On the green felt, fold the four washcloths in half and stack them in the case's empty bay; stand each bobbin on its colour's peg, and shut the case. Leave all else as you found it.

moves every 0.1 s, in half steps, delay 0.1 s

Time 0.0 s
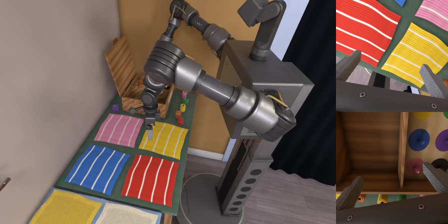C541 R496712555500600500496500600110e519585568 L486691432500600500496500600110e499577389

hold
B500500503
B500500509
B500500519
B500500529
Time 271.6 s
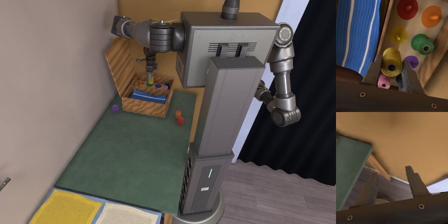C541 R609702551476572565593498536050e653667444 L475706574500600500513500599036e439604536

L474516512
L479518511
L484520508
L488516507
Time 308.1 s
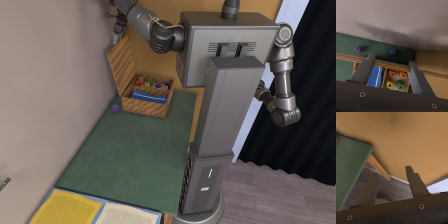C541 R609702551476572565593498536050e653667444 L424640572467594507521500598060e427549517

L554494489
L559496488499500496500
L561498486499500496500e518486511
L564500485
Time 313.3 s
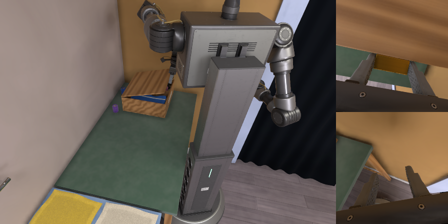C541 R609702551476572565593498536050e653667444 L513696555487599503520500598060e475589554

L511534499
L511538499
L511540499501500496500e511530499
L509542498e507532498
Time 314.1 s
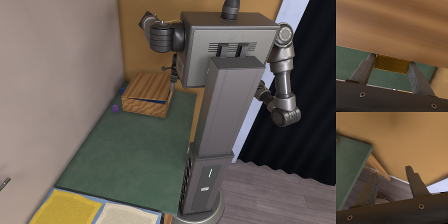C541 R609702551476572565593498536050e653667444 L516711554489599502520500598060e476604552

L504532499
L502526499500500498500
L502520500
L502512500
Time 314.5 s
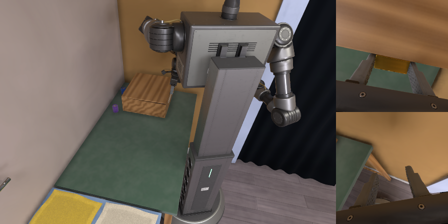C541 R609702551476572565593498536050e653667444 L516717554490600502520500598060e476608552

L502504500500500498500
hold
L502498500
hold
L502500500500500500512
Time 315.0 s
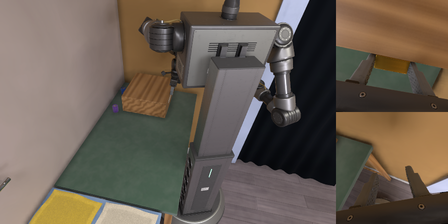C541 R609702551476572565593498536050e653667444 L516718554491600502520500598060e476609551

hold
hold
hold
hold
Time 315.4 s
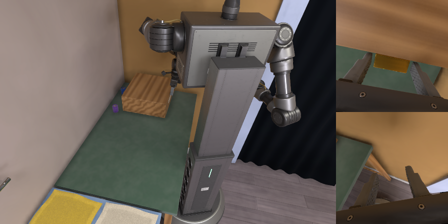C541 R609702551476572565593498536050e653667444 L517718554491600502520500598072e476609551

hold
hold
L500488500
L500476500
L500464500
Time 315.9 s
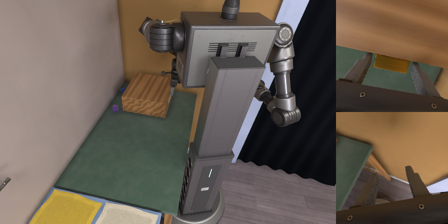C541 R609702551476572565593498536050e653667444 L516717554491600502520500598072e476607552

L500464498
L500466498
L498470500500500500497
L489480503500498500500
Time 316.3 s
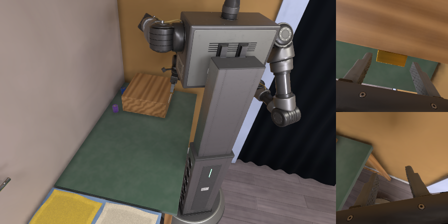C541 R609702551476572565593498536050e653667444 L516710554491600502520500598072e475603553

L473486508500496502493
L453492513500494502500
L436494519499494504497
L422496522501494504500
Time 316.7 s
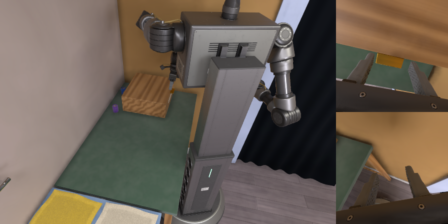C541 R609702551476572565593498536050e653667444 L511707556490599502517500599062e469600551

L420496525
L418498525501496502500
L415500526500496502497e431504471
L407502526500494502500e426508465
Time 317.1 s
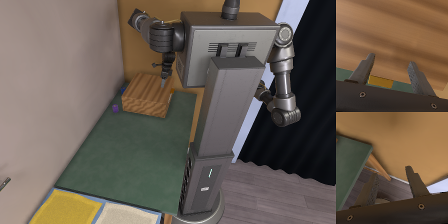C541 R609702551476572565593498536050e653667444 L495707560488599502514500599059e457598547

L398502528500494502500e434500467
L391500533501496502500
L388500536501496502497e439492464
L386502536501496502500e443500463
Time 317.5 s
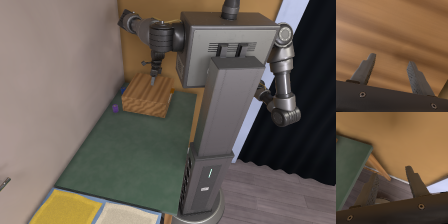C541 R609702551476572565593498536050e653667444 L476707566486599501511500599056e445597541

L387502534501494502500
L391502533
L395502532501496504500
L402504531501496504500
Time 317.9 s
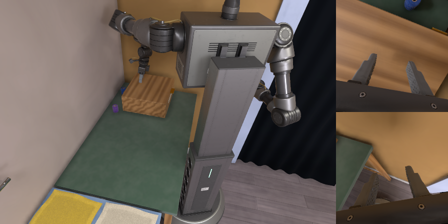C541 R609702551476572565593498536050e653667444 L454707572485599501508500600056e437597535

L413504528499496504496
L424504522500496502500
L437504520501496502500
L449512514
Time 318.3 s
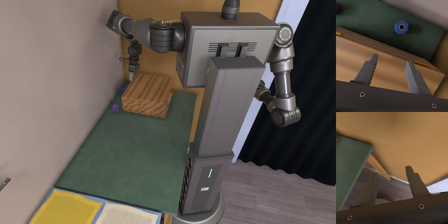C541 R609702551476572565593498536050e653667444 L438708578483599501505500600052e435598534

L460520513
L467534510
L471544509
L473552508
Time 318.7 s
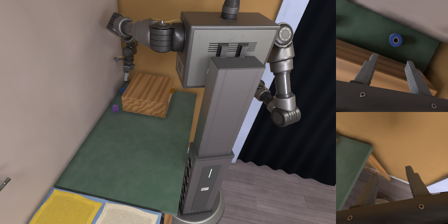C541 R609702551476572565593498536050e653667444 L430713580483598501504500600052e437604534

L478552507
L480546505
L484536504
L491520504
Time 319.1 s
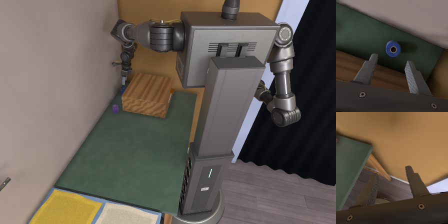C541 R609702551476572565593498536050e653667444 L425722581483598501504500600052e442612535

L498508501
hold
hold
L498510500
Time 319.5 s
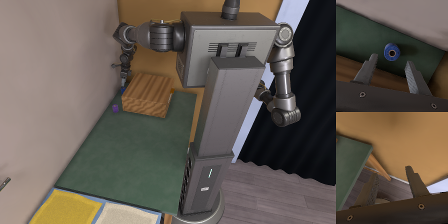C541 R609702551476572565593498536050e653667444 L425724581482598501504500600052e442613535

L498522501
L496534499
L496536501
L494538500
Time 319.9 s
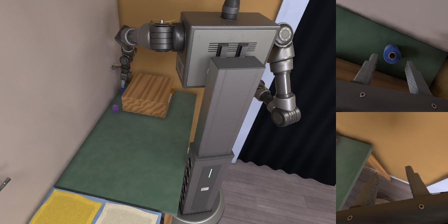C541 R609702551476572565593498536050e653667444 L424730581483598501504500600052e446619536

L494536500
L496532499
L498528501
L498524501
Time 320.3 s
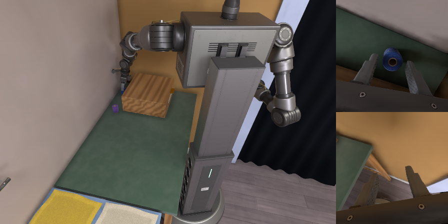C541 R609702551476572565593498536050e653667444 L423736582483598501504500600052e452627535

L498520501
hold
hold
L498500500500498500500
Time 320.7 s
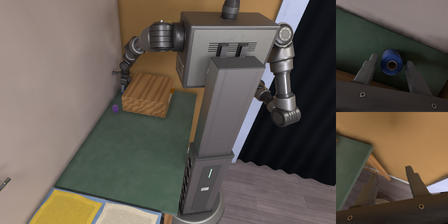C541 R609702551476572565593498536050e653667444 L423738582483598501504500600052e456631535

hold
hold
hold
L500500498500500500477
hold
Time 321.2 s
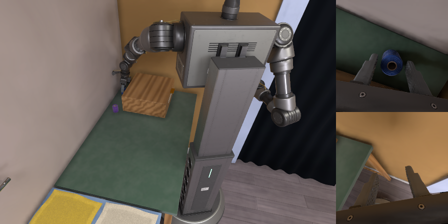C541 R609702551476572565593498536050e653667444 L423738582483598501504500600051e457631535

L500500500
hold
hold
hold
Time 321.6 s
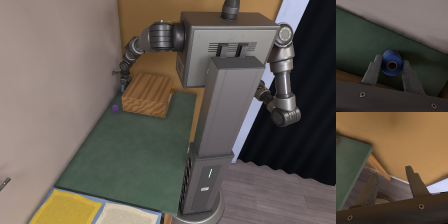C541 R609702551476572565593498536050e653667444 L423738582483598501504500600036e457632535

L500500500500500500490
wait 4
L500486498
L500468498
L500450500
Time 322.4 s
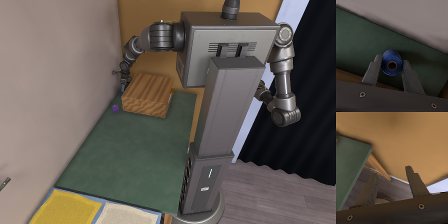C541 R609702551476572565593498536050e653667444 L423736582482598501503500600036e453627535

L502444499
L504440499
L505436497
L505436497
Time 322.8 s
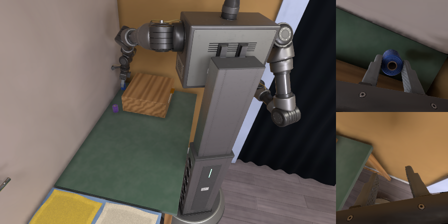C541 R609702551476572565593498536050e653667444 L423725581482598501504499600036e443614535

L503440495
L506440493
L508440492
L514438487
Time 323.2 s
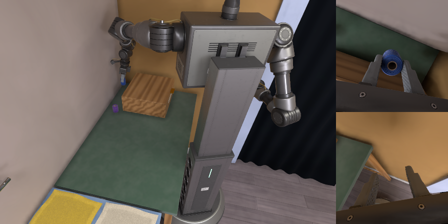C541 R609702551476572565593498536050e653667444 L424713580482598501504499600036e436604533

L517442482
L520454476
L522466470
L527482467
